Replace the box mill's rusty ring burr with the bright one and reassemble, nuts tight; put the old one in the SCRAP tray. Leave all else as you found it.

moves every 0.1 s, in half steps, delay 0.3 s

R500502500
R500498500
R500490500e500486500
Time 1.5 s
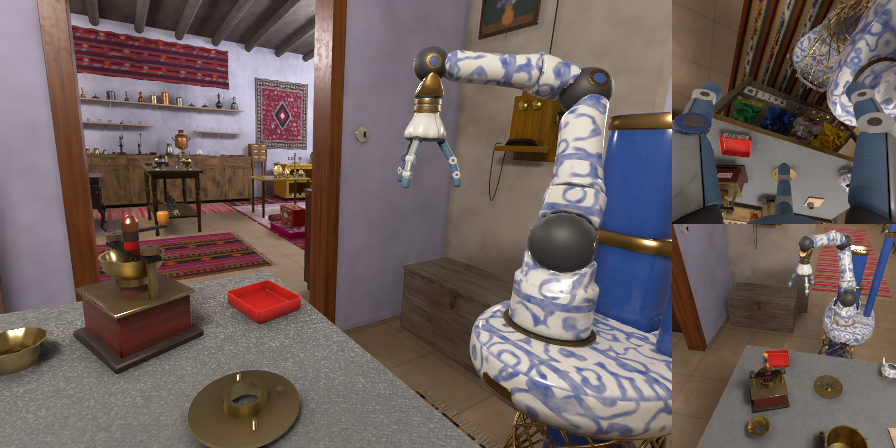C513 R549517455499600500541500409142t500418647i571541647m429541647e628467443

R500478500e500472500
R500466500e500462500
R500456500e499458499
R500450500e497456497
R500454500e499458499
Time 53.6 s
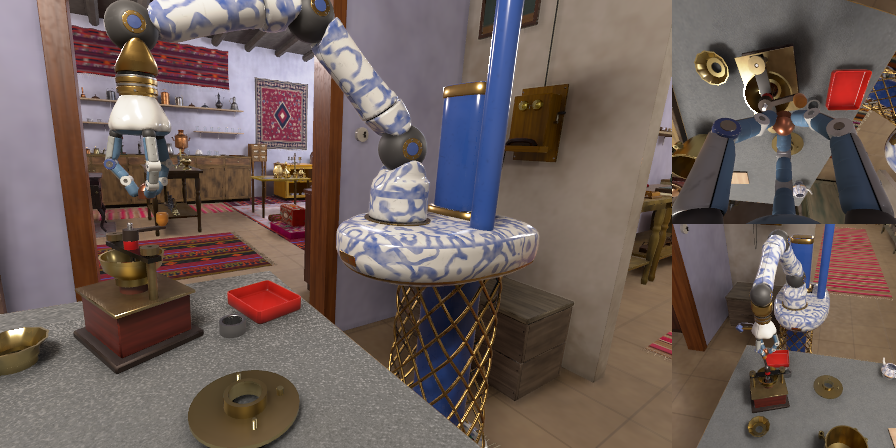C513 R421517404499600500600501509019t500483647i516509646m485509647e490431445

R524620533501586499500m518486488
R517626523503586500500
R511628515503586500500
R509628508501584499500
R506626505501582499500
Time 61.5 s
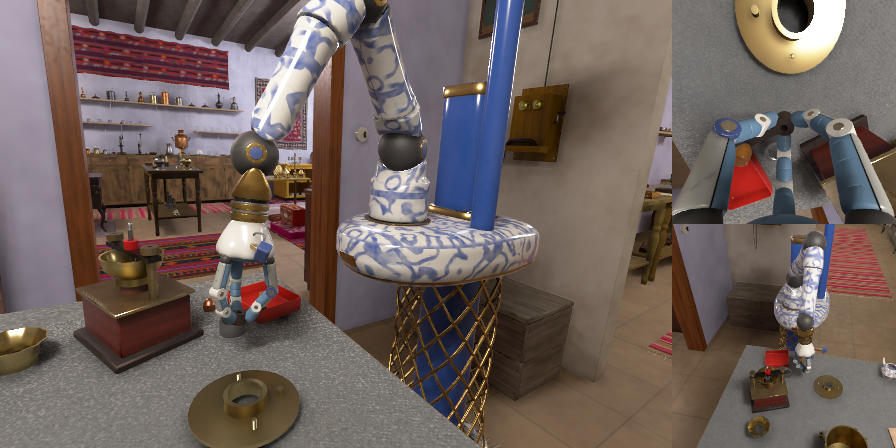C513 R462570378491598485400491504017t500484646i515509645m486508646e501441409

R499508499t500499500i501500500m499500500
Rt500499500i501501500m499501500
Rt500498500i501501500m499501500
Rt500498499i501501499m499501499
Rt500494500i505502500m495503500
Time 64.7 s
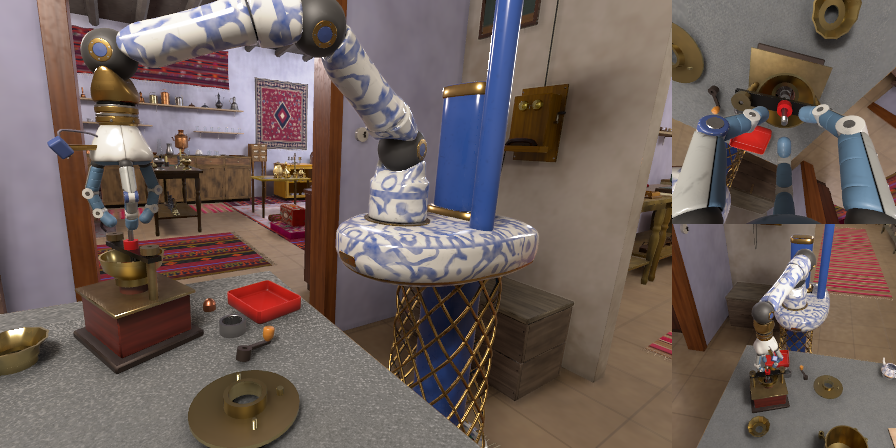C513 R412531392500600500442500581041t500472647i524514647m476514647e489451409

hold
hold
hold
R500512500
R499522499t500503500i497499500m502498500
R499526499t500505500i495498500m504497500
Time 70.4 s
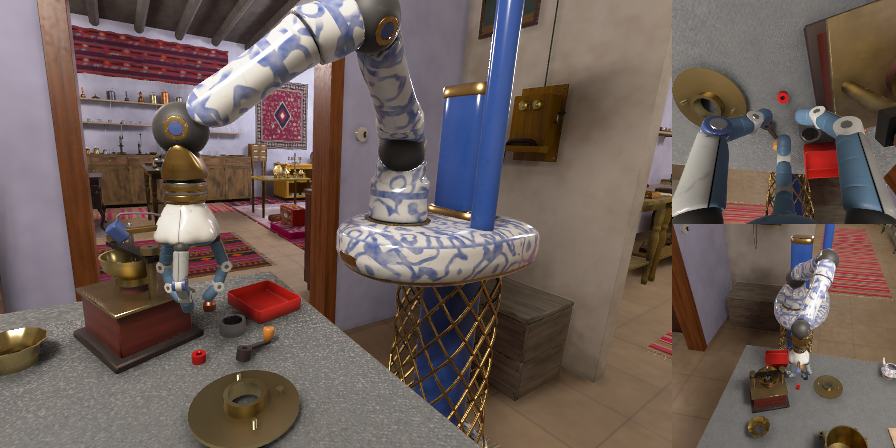C513 R443550375500600499507501600033t500475646i521512646m479512646e512449396

R428448529501604499500
R421484533501598499500e444544493
R443516524501570499500
R478532509500536500500
R497526503
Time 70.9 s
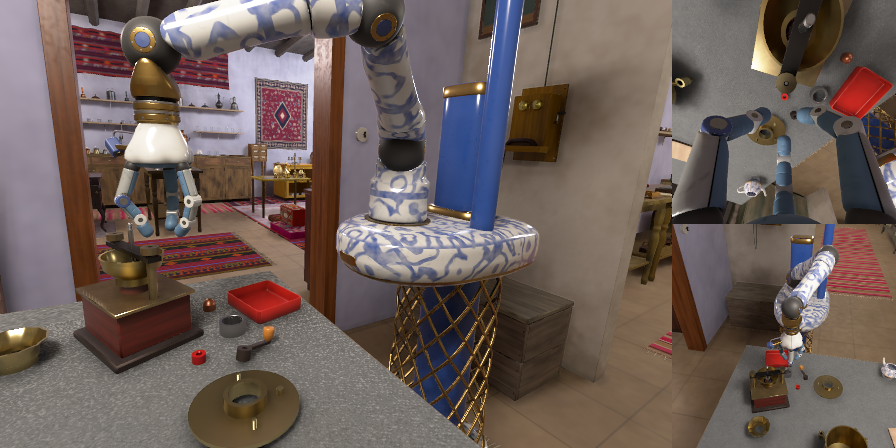C513 R429528381500600499587500549036t500474647i522513646m478513647e506453396

R499514501
R499506501501500501500
R500504500
R501502499500500500500
R500502500
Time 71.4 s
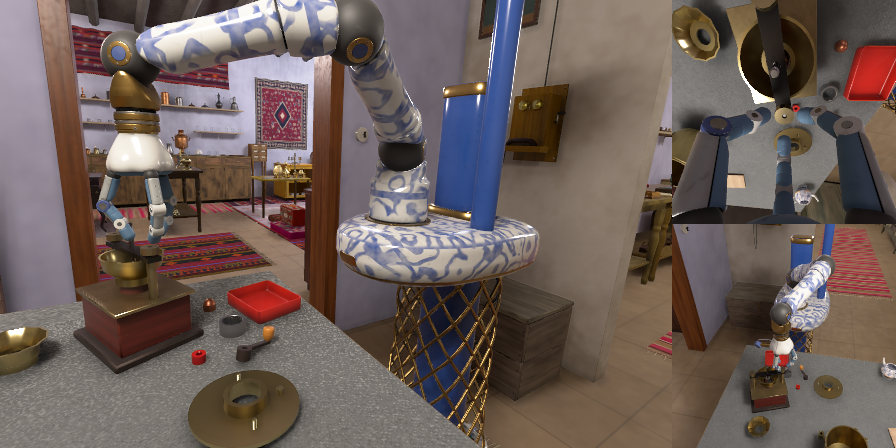C513 R424533383500600500597500526036t500474647i522513646m478513647e503456395

hold
hold
hold
R500512500
R501522501t500503500i498499500m503498500
R501526501t500505500i496497500m505497500
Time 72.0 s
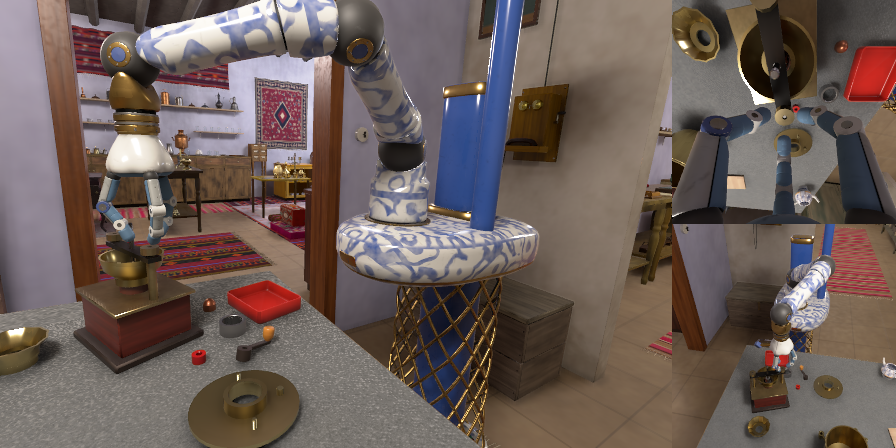C513 R424533383500600500597500526036t500474647i522513646m478513647e503456395

R501524501t500505500m505497500
R500516503t500505500i496497500m505497500
Rt500505500i496498500m501499499
Rt500501500i496498500
R500502500i496498500
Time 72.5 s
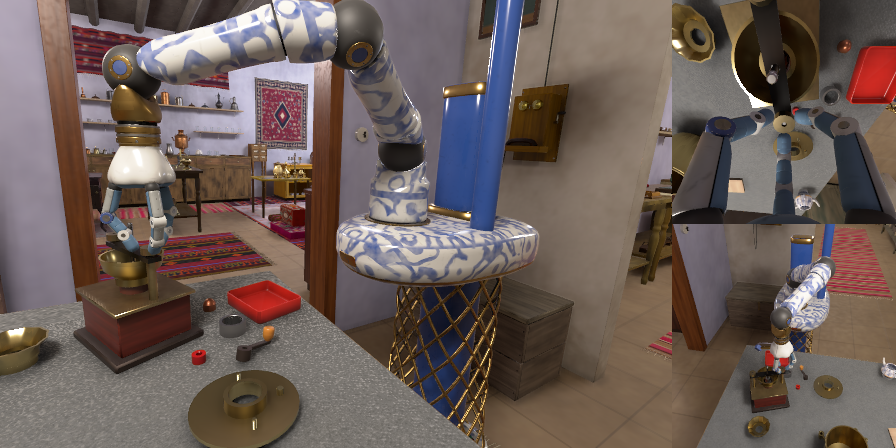C513 R425538383500600500597500526026t500479647i519511647m482511647e503458394

Rt500503499i499499499m503499499
R500502500500494500500t500509497i492495496m510494496
R500502500500482500500t500514494i486492492m516491492
R500502500500444500500
R501502499499406501500
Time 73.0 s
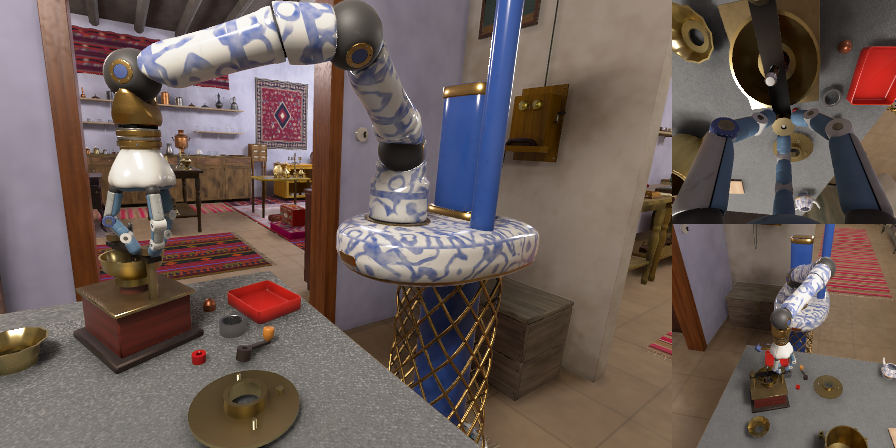C513 R424538383500600500596500527022t500481647i516509647m482510647e503458394

R501500499497390500500t500513494i486490492m517492492
R501500499497386500500t500514493i484489490m518491490
R501500499499384501500t500516492i482488488m520490489e492482517
R501500499499384501500i481488488m521490489
R501500499497386500500
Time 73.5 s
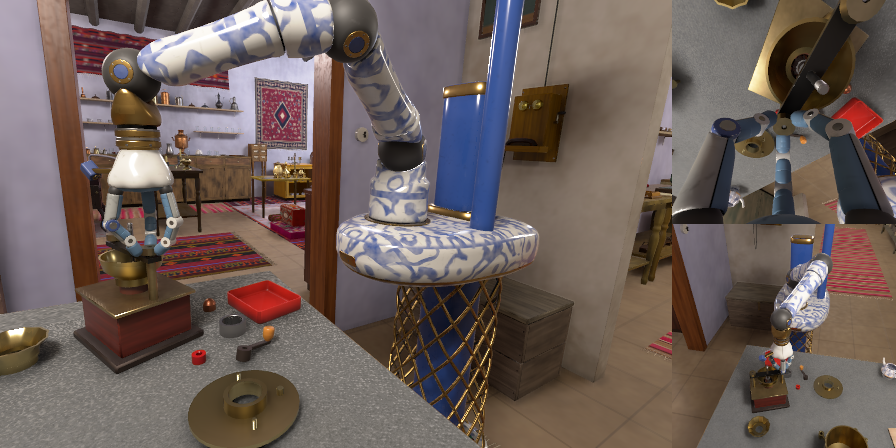C513 R424538383500600500546500589020t500483647i515509646m483509646e500453399

R503500500497386500500t500516492
R503500500499386501500
R503500500499386501500
R503500500499384499500
R503500500499384499500e490488520
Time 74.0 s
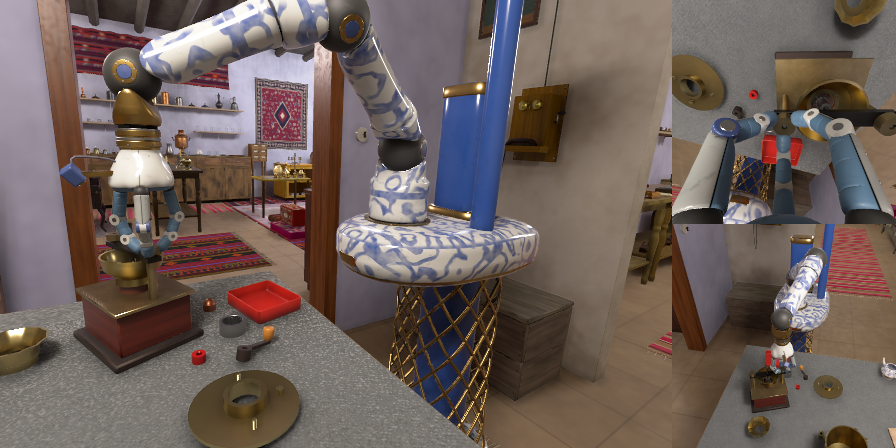C513 R425538382500600500443500582020t500483646i515509646m483509646e498449404

R504500501497386500500
R504500501497384500500
R501500501497384500500
R501500501497384500500
R503500503499386499500i481486487m521490488
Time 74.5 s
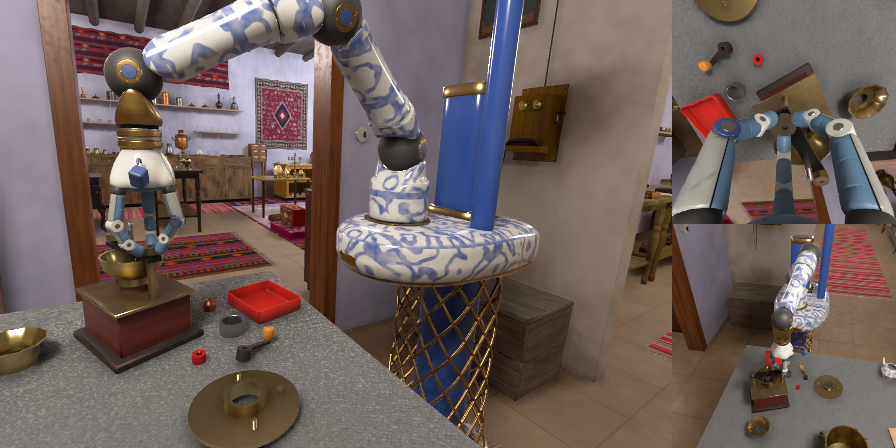C513 R425538383500600500401500488020t500483646i515509646m483510646e494445411

R501500501499386499500
R501500501497384500500
R501500501497384500500
R501500501499386501500e490496520
R501500501497386500500
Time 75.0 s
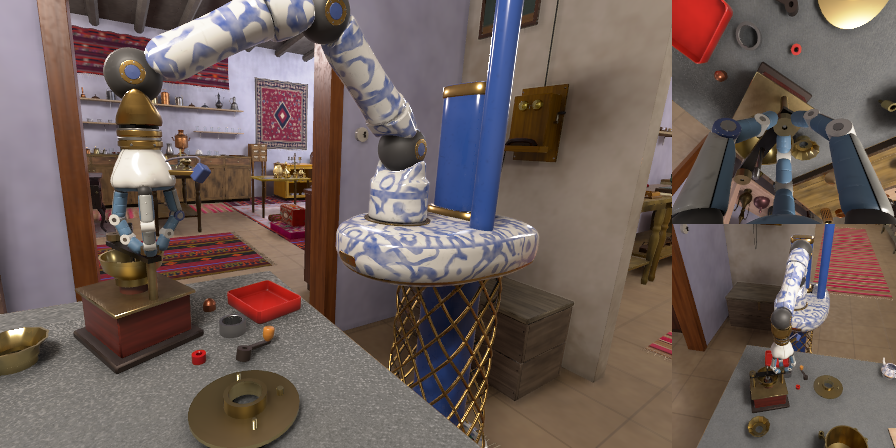C513 R425538383500600500465500406020t500483646i515509646m483509646e490443418

R501500501499386499500
R501500501499384499500
R501498501497386500500
R501500501497386500500m522492489
R501500501499384501500e488500519
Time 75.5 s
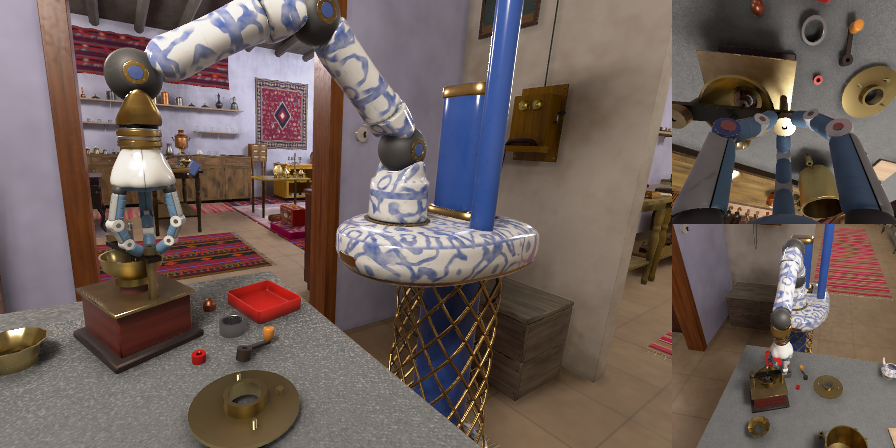C513 R424538383500600500567500425020t500483646i515509646m483509646e485442424

R500498500499386501500
R500498500497384500500
R501500501499394499500t500512494i485490491m516493492
R501498501500432500500t500504499i494497498m505497498
R501498501500472500500t500499500i500501500m499500500
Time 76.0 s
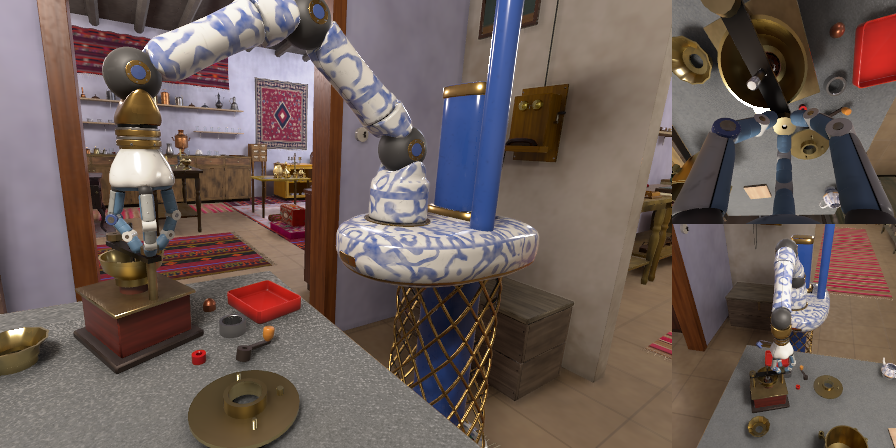C513 R424538383500600500597500524020t500483646i516508646m484510646e481443430

Rt500499500i501501500
Rt500499499i501501499m499501499
Rt500499499i502501499m499501499
Rt500494500i505502500m496503500
Rt500493500i505503500m496503500
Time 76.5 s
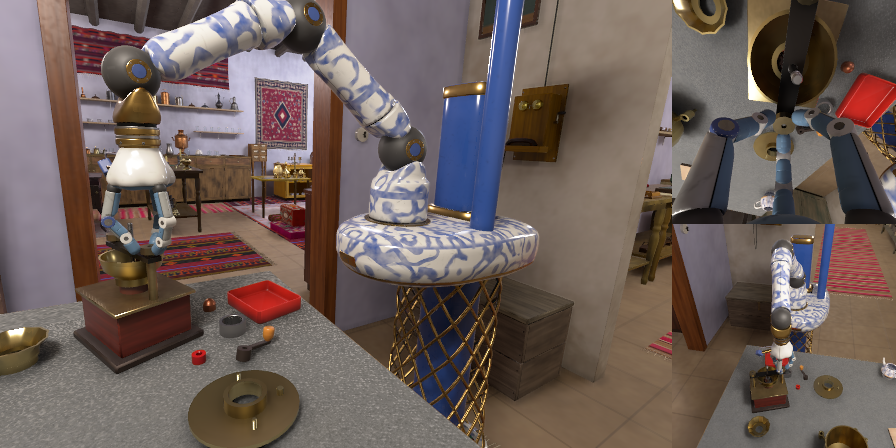C513 R424538383500600500585500553025t500480647i517510647m481510647e480444432

Rt500496500
R500504500500518500500m499501500
R500504500500564500500
R499502501500602500500
R499502501503614500500
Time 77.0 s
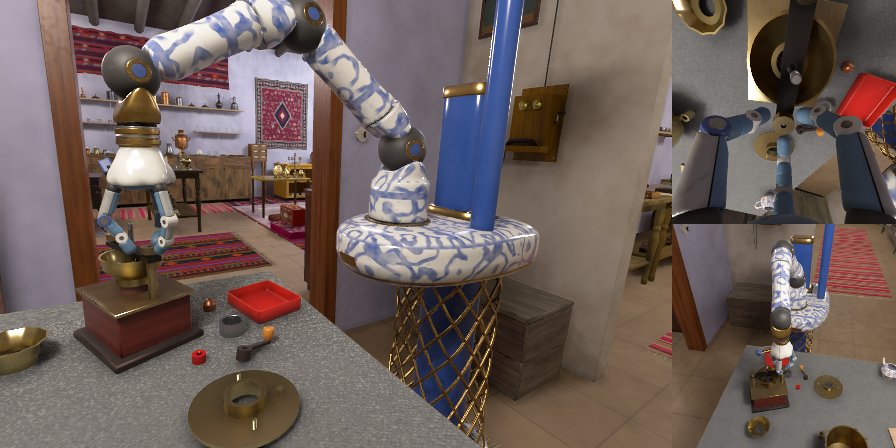C513 R424538383500600500587500548036t500474647i522512646m477513647e480444432

R500502500503616500500
R501502499501616499500
R501502501501616499500
R500502500503616500500
R500502500503616500500
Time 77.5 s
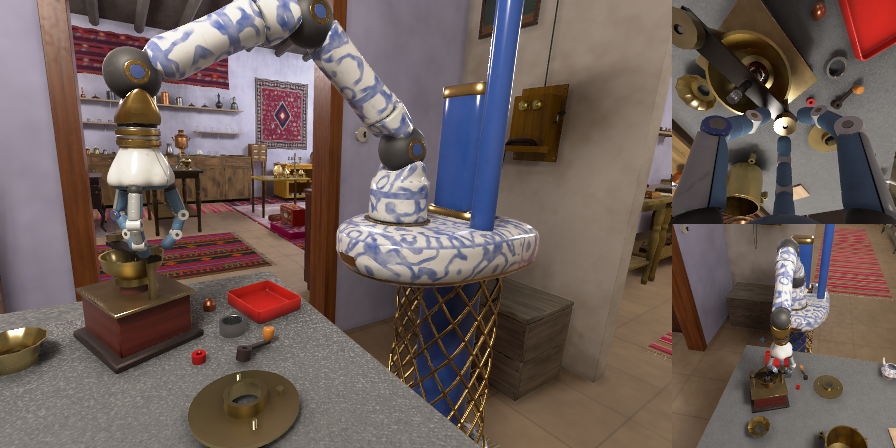C513 R424538383500600500586500450036t500474647i522513646m477513647e484443426

R500502500501616499500
R500502500501618499500
R500502500501616499500
R500502500503616500500
R500502500503616500500e519504471
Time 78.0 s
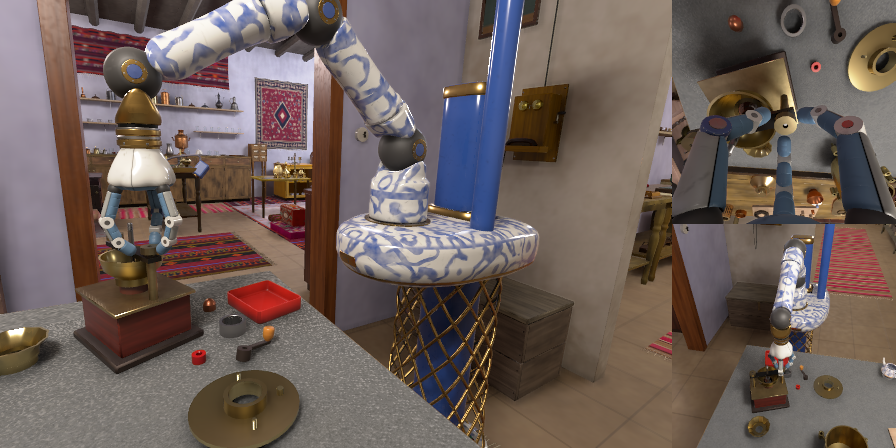C513 R424538383500600500494500400036t500474647i522513646m477513647e488443421

R500502500501616499500
R500502500501616499500
R500502500501616499500
R500502500503616500500m499499500
R500504500503616500500
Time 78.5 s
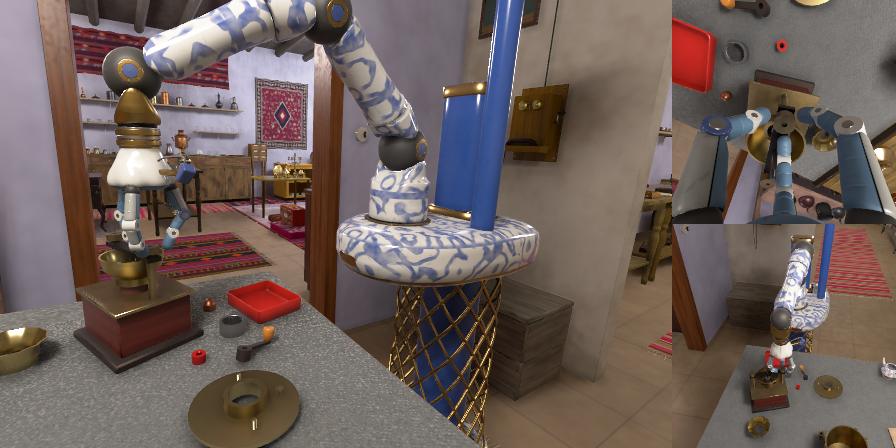C513 R424538383500600500408500460036t500474647i522513646m478514646e492444414

R500504500501616499500e517512472
R500502503501616499500
R501502501503618500500
R500502500503616500500
R500502500503618500500
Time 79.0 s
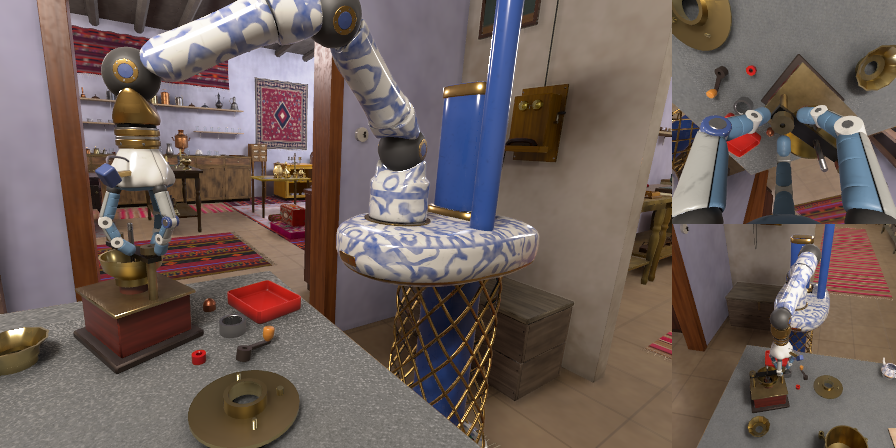C513 R424538383501600500423501564036t500474647i522513646m477513646e496447407

R500502500503616500500
R500502500503616500500e516518474
R499502501501616501500
R500504500500618500500i500501501
R501502501501616499500t500505500i497499501m504498500
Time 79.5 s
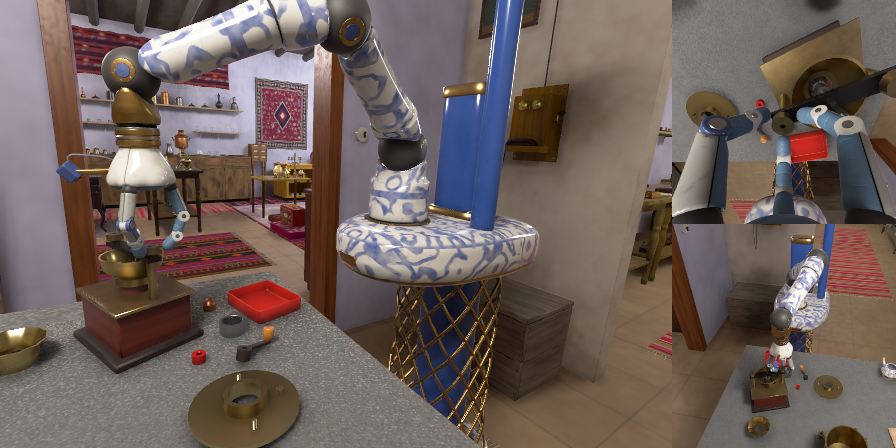C513 R424538383500600500521500598036t500474647i522512646m477513646e499452400

R499502501501614499500i496498500e510524477
R500502500501596499500t500505500i495497500m504498500
R500504500501552499500t500505500i495497500m504498500
R500502500500516500500t500505500i496497500m504498500
Rt500505500i495497500m501500500
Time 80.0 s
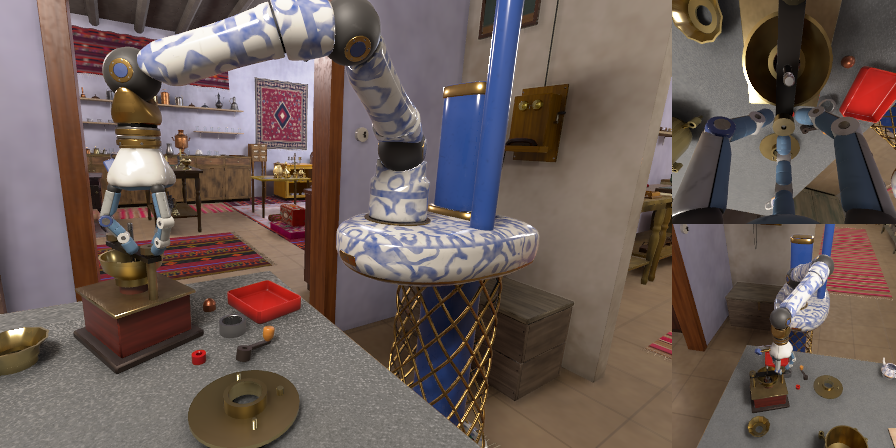C513 R424538383500600500595500530028t500479647i519511647m481511647e502457395

Rt500502499i497498498m503498498
R500502500500498500500t500508496i489494494m511493494
R500502500500492500500t500512494i485492491m516490491
R500502500500472500500m515491492
R500502500500432500500
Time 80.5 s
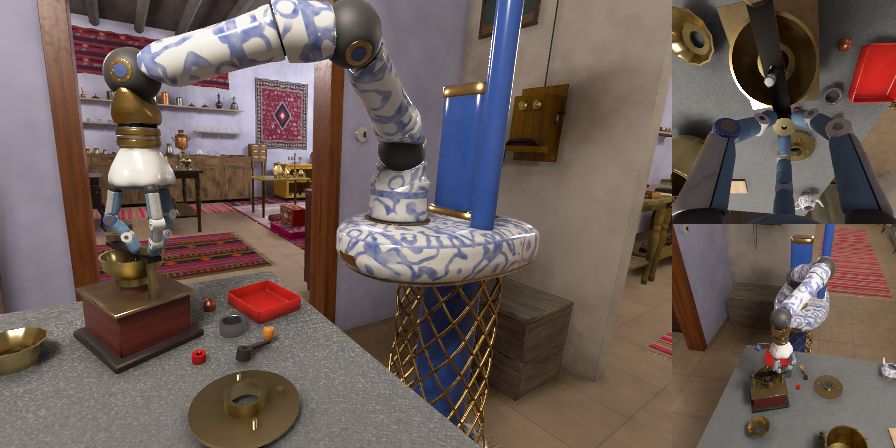C513 R424538383500600499597500524021t500483647i516509647m482510646e502457394

R500500497499398501500i487492493
R500500497499386501500t500512494i485491492m517491491
R501500499499384501500t500514493i483490490m519490490
R501500499497384500500t500515492i481489488m521489488
R501500499497382500500e491482522
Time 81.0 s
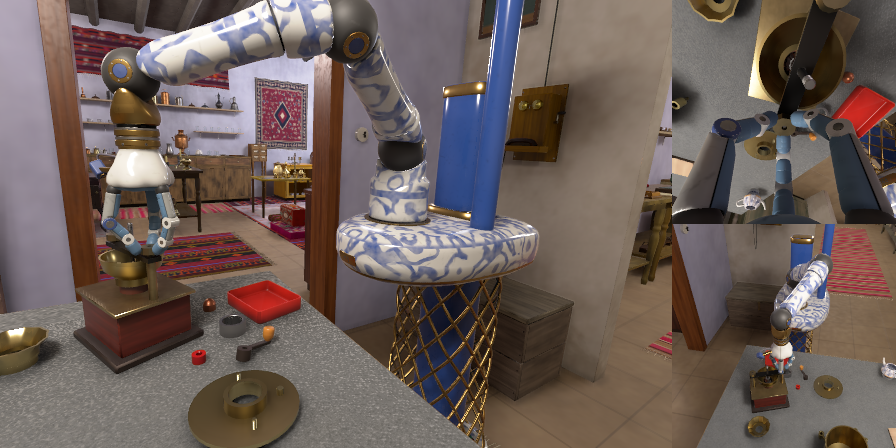C513 R424538383500600500560500580020t500483646i515509646m483510646e500454398

R503500500497384500500
R503500500499386501500i481490489
R503500500499386501500
R503500500497384500500
R501500501497384500500
